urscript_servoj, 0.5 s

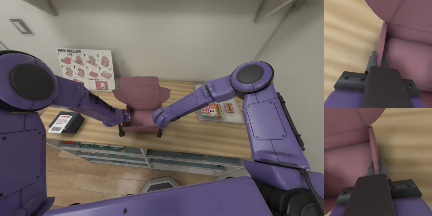R joints 112 15 47 112 -103 -67 135, 505 -61 851, 54 -6 -84, -11 -99 0, 13. L joints 134 -6 9 115 13 17 -19, 539 162 851, 54 -6 -84, -11 -99 0, 13. Torso joints 740. Base. Head -8 52. Camera 125 -9 1448, 61 -8 -79, -14 -99 0
servoj([1.9570, 0.2601, 0.8151, 1.9571, -1.7908, -1.1697, 2.3579]) # right
rq_move(219) # right
servoj([2.3395, -0.0972, 0.1597, 2.0115, 0.2200, 0.3018, -0.3313]) # left
rq_move(220) # left
set_torso([0.740])
set_base([0.000, 0.000, 0.0000])
set_head([-0.1377, 0.9086])

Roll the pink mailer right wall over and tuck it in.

servoj([1.9820, 0.2959, 0.7846, 2.0137, -1.8030, -1.1849, 2.4181]) # right
rq_move(179) # right
servoj([2.3281, -0.1189, 0.1865, 1.9792, 0.2112, 0.2784, -0.3395]) # left
rq_move(179) # left
set_base([0.000, 0.000, -0.0001])
